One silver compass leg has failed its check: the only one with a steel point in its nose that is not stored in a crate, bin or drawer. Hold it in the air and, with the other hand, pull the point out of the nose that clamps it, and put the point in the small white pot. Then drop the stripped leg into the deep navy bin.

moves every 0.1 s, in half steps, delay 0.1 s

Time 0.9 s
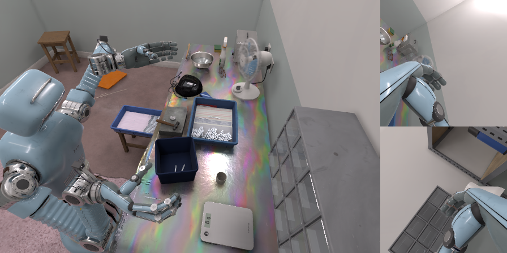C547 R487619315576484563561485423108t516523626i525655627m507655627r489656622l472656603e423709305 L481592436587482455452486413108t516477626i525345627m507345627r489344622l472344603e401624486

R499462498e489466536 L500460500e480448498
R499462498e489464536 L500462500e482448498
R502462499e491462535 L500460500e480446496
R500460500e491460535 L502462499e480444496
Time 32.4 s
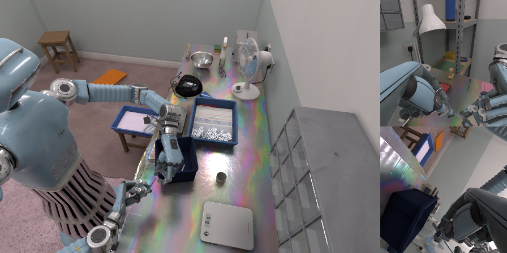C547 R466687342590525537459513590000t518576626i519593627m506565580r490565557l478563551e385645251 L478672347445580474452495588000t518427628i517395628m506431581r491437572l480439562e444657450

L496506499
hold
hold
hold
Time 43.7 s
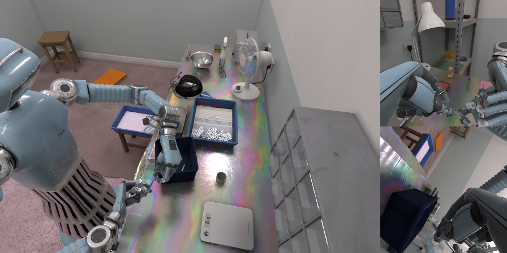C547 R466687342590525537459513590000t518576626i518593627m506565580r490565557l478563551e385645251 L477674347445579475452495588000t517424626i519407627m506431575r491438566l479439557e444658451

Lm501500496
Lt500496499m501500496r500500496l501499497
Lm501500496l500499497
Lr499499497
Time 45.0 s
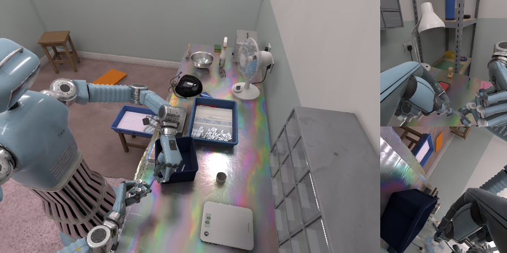C547 R466687342589525537459513590000t518576626i518593627m506565580r490565557l478563551e385645251 L477673347445579475452495588000t517423626i519409627m507429569r490436558l478438551e444658451

L503496501
L503494501
L503494503
L504492505
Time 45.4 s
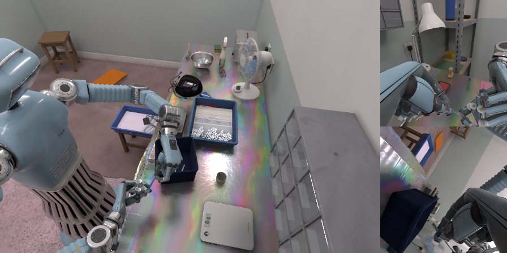C547 R466687342590525537459513590000t518576626i518593627m506565580r490565557l478563551e385645251 L478673347445579475452495588000t517423626i519410627m507430569r490436558l478438551e444657450

L506490504i501503499m500501498
L506488504t500498499i500501500
L506486506t500497499m500502498
L509484507t500502500i499496501m500501513r500501514l502502512
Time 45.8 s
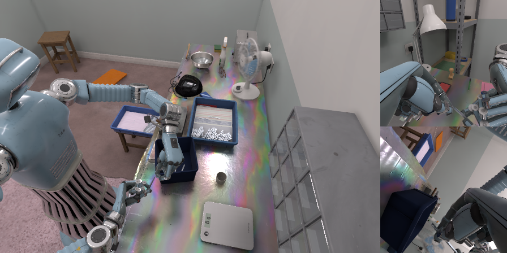C547 R466687342590525537459513590000t518576626i518593627m506565580r490565557l478563551e385645251 L479671348445579475452495588000t517422626i519411626m507430568r490436558l478438551e444656450

L508484506t499502501
L508484506
L508486506m500500506l501499503
L506490504
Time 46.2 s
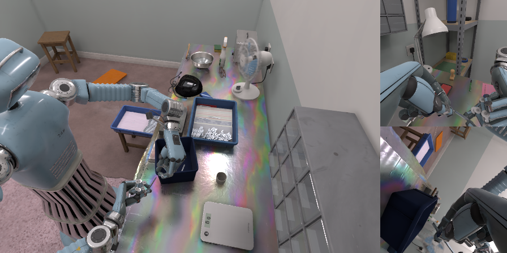C547 R466687342590525537459513590000t518576626i518593627m506565580r490565557l478563551e385645251 L481668350445579475452495588000t517426627i518406627m507430577r490437571l479440562e445654450

Lt499503501
Lt500501500i501502499m500501502r500500498l501500498
Lt499500500m500502499r500500496l501500496
Lm499502498
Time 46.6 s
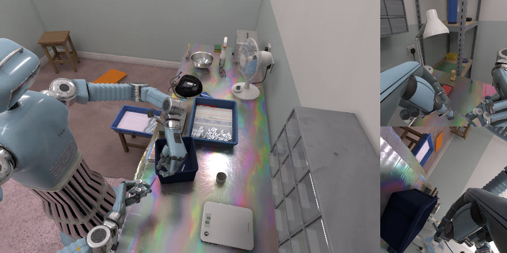C547 R466687342590525537459513590000t518576626i518593627m506565580r490565557l478563551e385645251 L482666350445579475452495588000t517430628i519406627m507430577r490436570l480439562e445654450

Lt499495497i500502500m500502498r500500496l501500497
Lm500502498r500500497l500500497
Lr500500497
Lm500501498
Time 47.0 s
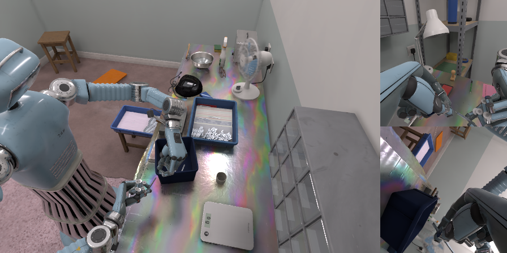C547 R466687342590525537459513590000t518576626i518593627m506565580r490565557l478563551e385645251 L482667350445579475452495588000t517425626i519409627m507432575r491437566l479439558e445654450

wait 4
Lt504498501i501496500m498499503
hold
Lt504500501m499499503
Lt503505501i501496500m500499503
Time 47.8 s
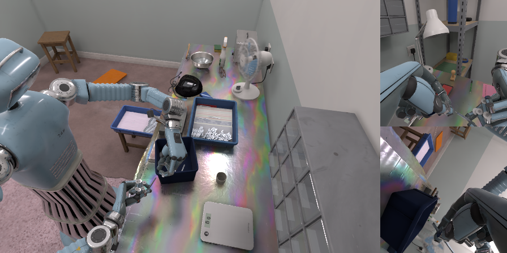C547 R466687342590525537459513590000t518576626i518593627m506565580r490565557l478563551e385645251 L482667350445579475452495588000t519424626i520406627m505431576r491437565l479439557e445654450

Lt503505501i501496500m500499503
Lt503504501i501496500m500499503
Lt502501501i501496501m500499503
Li501495500m500499503
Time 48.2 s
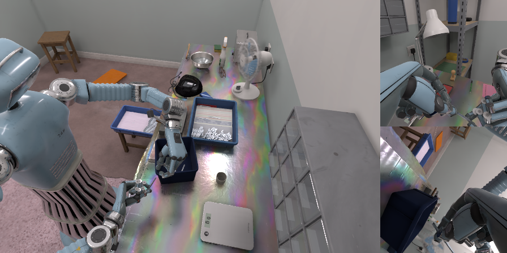C547 R466687342590525537459513590000t518576626i518593627m506565580r490565557l478563551e385645251 L482667350445579475452495588000t523428627i521402627m505430579r491437565l479439557e445654450

Lm500499503
Lt500501500i501496500m500499503
Lt500501500i501498500m500498503
Lm500498503
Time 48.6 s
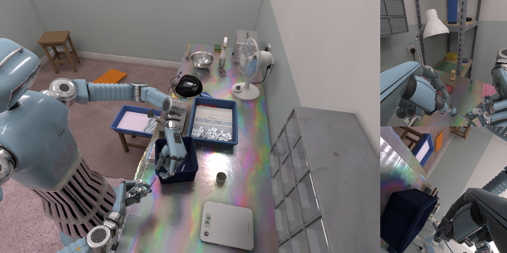C547 R466687342590525537459513590000t518576626i518593627m506565580r490565557l478563551e385645251 L482667350445579475452495588000t524428628i522397627m505429583r491437565l479439557e445654450

Lt498496499i501505499m500499503
Lm499498503
Lm500498503
Lt499496500i500504500m500498503
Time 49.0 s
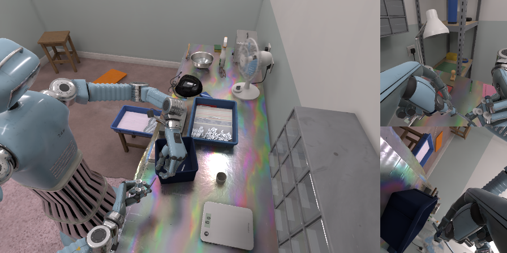C547 R466687342590525537459513590000t518576626i518593627m506565580r490565557l478563551e385645251 L482667350445579475452495588000t522427627i523399626m505427586r491437565l479439557e445654450

Lt500496499i501504500m501498503
Li500504500m500498503
Lt500496499i500503500m500498503
Lt500496499i500502500m500498503
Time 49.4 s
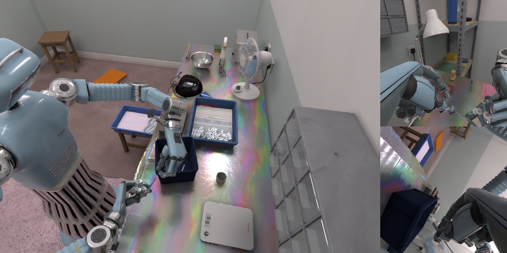C547 R466687342590525537459513590000t518576626i518593627m506565580r490565557l478563551e385645251 L482667350445579475452495588000t522422627i524404626m505425590r491437565l479439557e445654450

Lm500498503
Lt501497499m500497503
Lt501497499m500497503
Lm500497503
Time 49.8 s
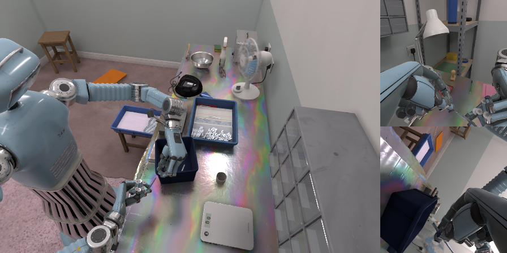C547 R466687342590525537459513590000t518576626i518593627m506565580r490565557l478563551e385645251 L482667350445579475452495588000t522419626i524405626m505422594r491437565l479439557e445654450

Lm500497503
Lt502504501i500495501m500501501
Lm500497503
Lt502504501i500495501m500497503
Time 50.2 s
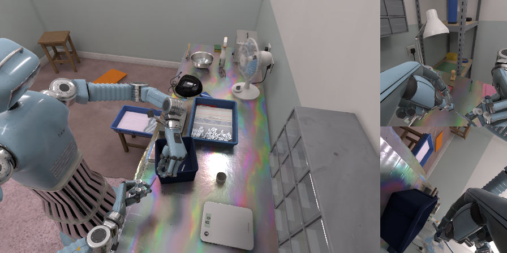C547 R466687342590525537459513590000t518576626i518593627m506565580r490565557l478563551e385645251 L482667350445579475452495588000t523419626i524404627m505419597r491437565l479439557e445654450

Lt501504501i501496500m500497503
Lt500504501i501497500m500497503
Lm500497503
Lt500503500m501497503
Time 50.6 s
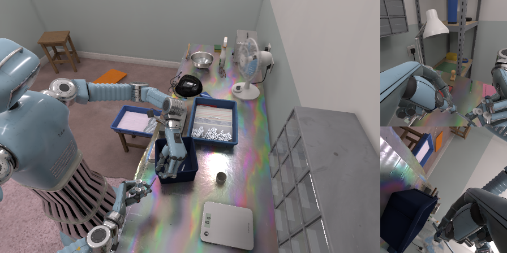C547 R466687342590525537459513590000t518576626i518593627m506565580r490565557l478563551e385645251 L482667350445579475452495588001t525424627i525398627m505416601r491437565l479439557e445654450

Lt500502500m501497503
Lt500501500m500496503
Lm501496503
Lt500499500m501496503
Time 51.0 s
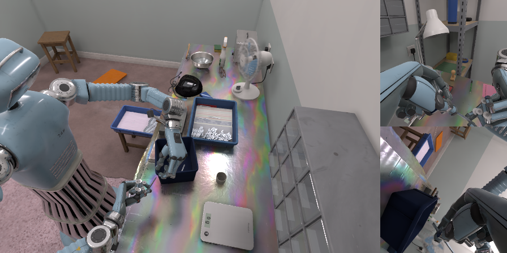C547 R466687342590525537459513590000t518576626i518593627m506565580r490565557l478563551e385645251 L482667350445579475452495588005t525427627i525397627m506412604r491437565l479439557e445654450

Lm500496503
Lm500496503
Lm500496503
L498506501497498499500m500496503
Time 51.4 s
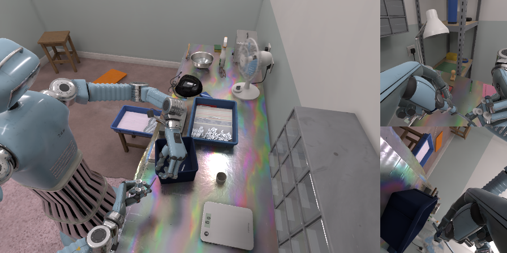C547 R466687342590525537459513590000t518576626i518593627m506565580r490565557l478563551e385645251 L482667350445579475452495588007t525426627i525397627m506407608r491437565l479439557e445654450

L496514501495496498500t500501500m500496502
L492520503493494498500m500496502
L490524501491494499500m500496502
L489522498493496498500m500496502
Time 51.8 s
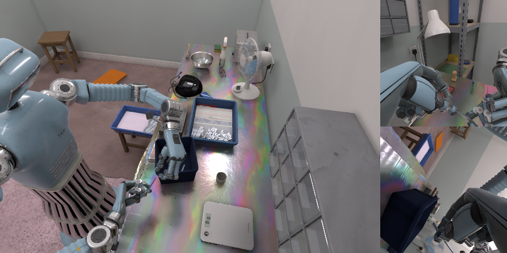C547 R466687342590525537459513590000t518576626i518593627m506565580r490565557l478563551e385645251 L481669350447579471450498586010t525426627i525397627m506402611r491437565l479439557e443657452

L490518495m500495502
L492512494m500495502
L492510496t500499500m500495502
L495506498m500495502
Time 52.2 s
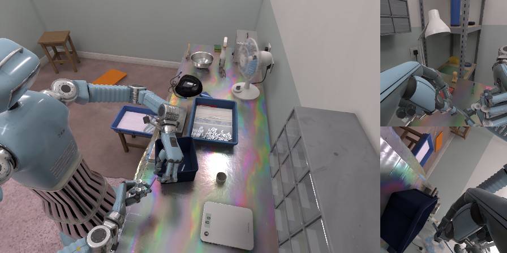C547 R466687342590525537459513590000t518576626i518593627m506565580r490565557l478563551e385645251 L479673349448579467448501586013t525427627i525397627m506397614r491437565l479439557e441660454

L497504499m500496502
L497502499m500497502
Lm500498502
Lm500498502
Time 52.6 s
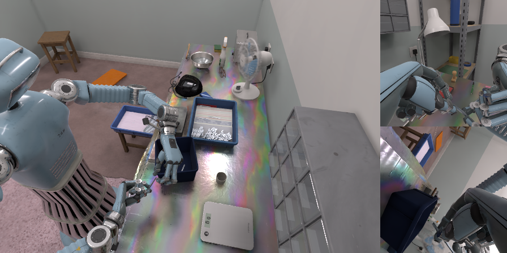C547 R466687342590525537459513590000t518576626i518593627m506565580r490565557l478563551e385645251 L478675349448579467448501586015t525426627i525397627m506391617r491437565l479439557e440661454

hold
Lt501498500i500505499m500498502
Lt501496499
Li500505499
Lt500496499i499504499m500498502
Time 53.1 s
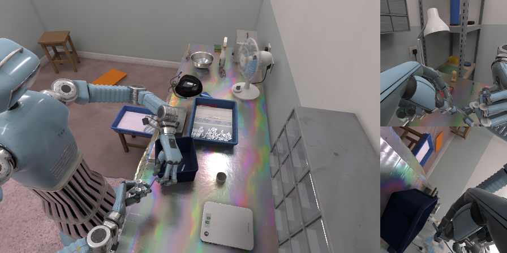C547 R466687342590525537459513590000t518576626i518593627m506565580r490565557l478563551e385645251 L478675349448579467448501586013t525424627i525401627m506389619r491437565l479439557e440661454

Lt500496499
Li499503500
Lt500496499m500499502
Li500504500m500499502
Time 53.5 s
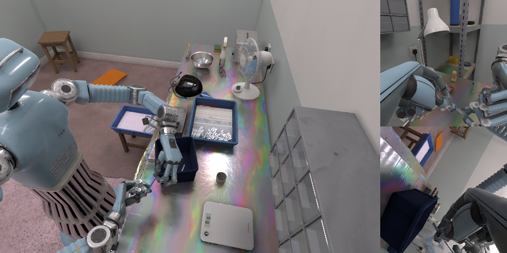C547 R466687342590525537459513590000t518576626i518593627m506565580r490565557l478563551e385645251 L478674349448579467448501586008t525420626i524404626m506387621r491437565l479439557e440661454

Lt500497499m500498502
Lt501497499i500505499
Lm500498501
Li499504498m500498501
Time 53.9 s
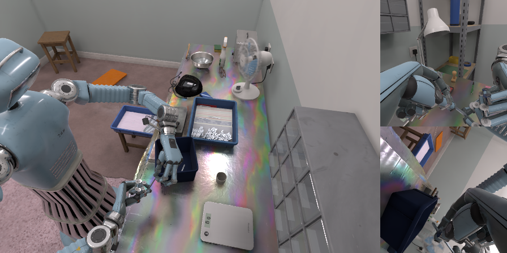C547 R466687342590525537459513590000t518576626i518593627m506565580r490565557l478563551e385645251 L478674349448579467448501586007t525419626i525405627m506385624r491437565l479439557e440661454

hold
Lt500504501i500497499m500499502
Li500496500m500499502
Li500495501
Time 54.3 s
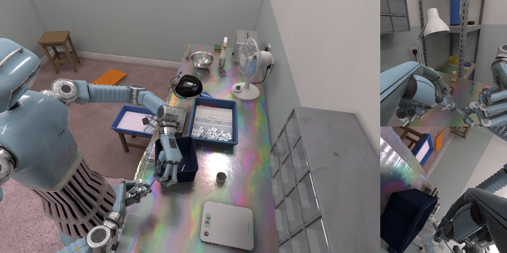C547 R466687342590525537459513590000t518576626i518593627m506565580r490565557l478563551e385645251 L478674349448579467448501586009t526420626i525405626m507383625r491437565l479439557e440661454

Lt499504501i500496501m500498501
Lt499500500
hold
Li500499501
hold
Lt501500500
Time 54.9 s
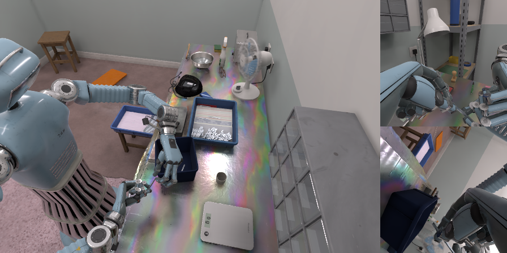C547 R466687342590525537459513590000t518576626i518593627m506565580r490565557l478563551e385645251 L478675349448579467448501586017t526423627i525399628m507381627r491437565l479439557e440661454

Lt501501500
hold
hold
L502500499
hold
hold
L500500500
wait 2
Lt500499500i500505499
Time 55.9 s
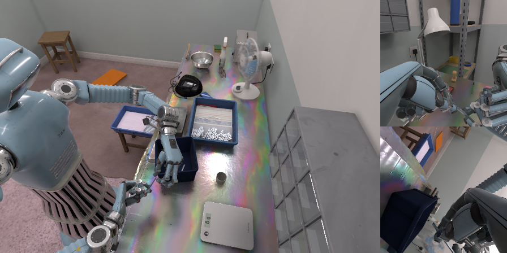C547 R466687342590525537459513590000t518576626i518593627m506565580r490565557l478563551e385645251 L479675349448579467448501586017t526424627i525399628m507381627r491437565l479439557e441661453

Lt500496499
Li499505498
Li499503499
Lt500496499
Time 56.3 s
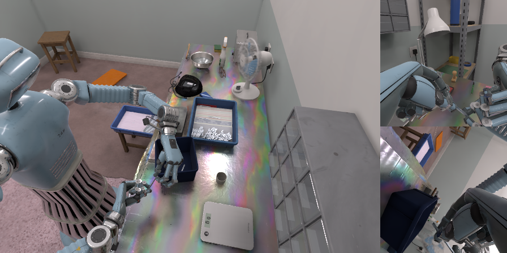C547 R466687342590525537459513590000t518576626i518593627m506565580r490565557l478563551e385645251 L479675349448579467448501586012t526421626i524404626m507381627r491437565l479439557e441661453

Rt496508497 Lt499496499i500503500
Li500504500
Lt499496499
hold
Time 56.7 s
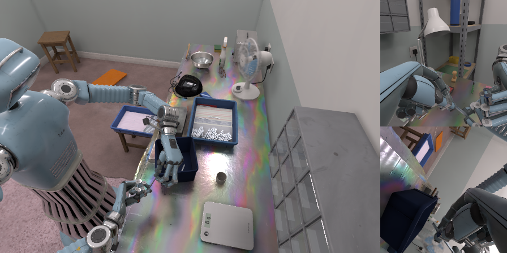C547 R466687342590525537459513590000t518576626i518593627m506565580r490565557l478563551e385645251 L479675349448579467448501586010t525419626i525405626m507381627r491437565l479439557e441661453

Lt500497499
Li499504498
Lt501498499i499503498
hold
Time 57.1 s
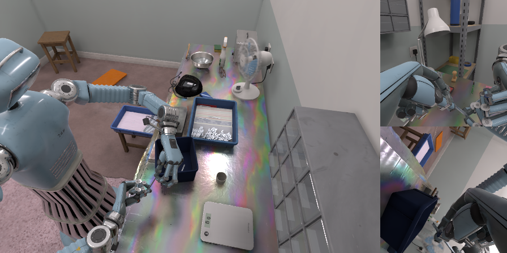C547 R466687342590525537459513590000t518576626i518593627m506565580r490565557l478563551e385645251 L479675349448579467448501586009t525419626i524406626m507381627r491437565l479439557e441661453

Lt502498500
L500498500t502497499
L501496502i500502500
L501496502t501498499i500501500
